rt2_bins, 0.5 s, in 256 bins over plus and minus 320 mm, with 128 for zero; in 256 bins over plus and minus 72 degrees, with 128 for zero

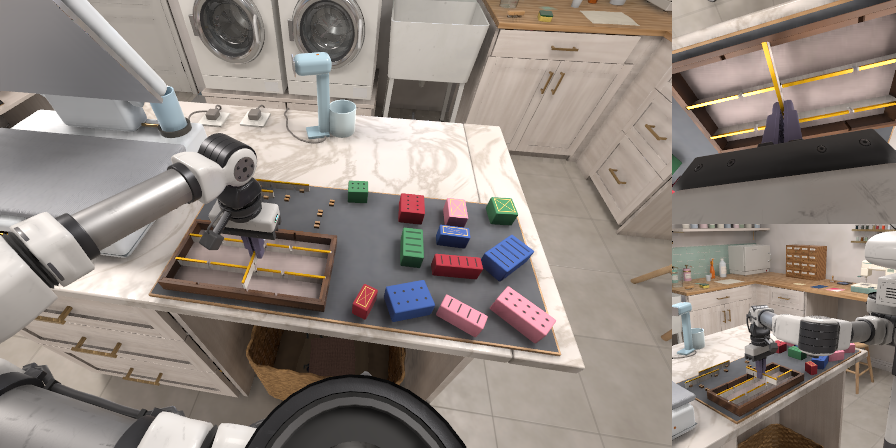R 594 225 944, 0 0 -100, 0 100 0, 3. Base. Head 9 49. Camera 247 12 1451, 65 10 -75, 15 -99 0

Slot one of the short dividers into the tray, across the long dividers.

0 129 128 124 128 133 128 255 128 128 128 128 128
